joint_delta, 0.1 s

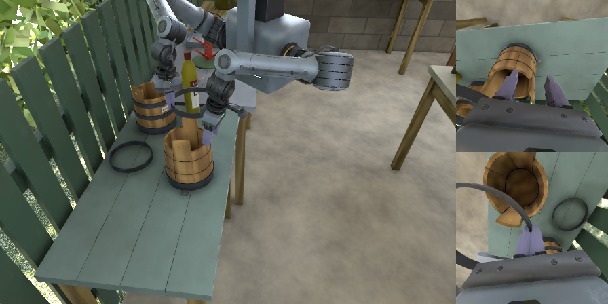R joints 133 19 -115 110 -67 34 -67, 432 -75 306, 0 0 -100, 91 -42 0, 4. L joints 125 44 -109 121 -69 21 104, 435 154 286, 9 -19 -98, 91 42 0, 55. Torso joints 487. Base. Camera 988 820 970, -52 -54 -66, -72 70 -1

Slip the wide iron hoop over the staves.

R482492495459487501554496 L494501518546505488554500 B500500500
